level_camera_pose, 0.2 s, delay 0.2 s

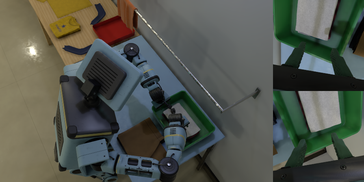R 276 1541 728, 32 93 19, 80 -37 47, 55. L 176 1544 897, 32 93 18, -81 36 -47, 55. Base. Camera 1730, 0 84 55, 100 1 0
R569885432532593519580463547055 L544886474532593518419536453055 B500500500

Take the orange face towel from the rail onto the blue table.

B497507502
